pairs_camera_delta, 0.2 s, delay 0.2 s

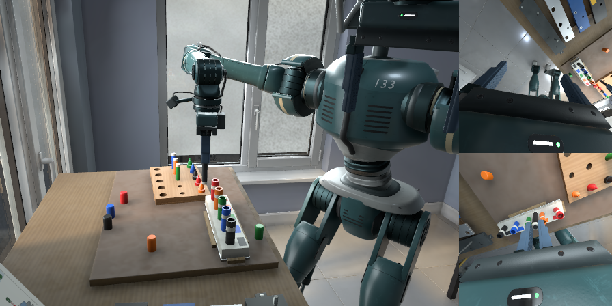R -61 10 881, -5 94 34, -8 -34 94, 13. L 202 -51 425, -4 94 33, -71 -26 65, 110. Base. Camera 509, 4 -94 -34

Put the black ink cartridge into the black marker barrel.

R: position x=+44 y=+22 z=-84 rotation rx=-0.3 ry=+0.0 rz=+0.0 grip=-4 | L: position x=+0 y=+0 z=+0 rotation rx=+0.1 ry=+0.0 rz=+0.0
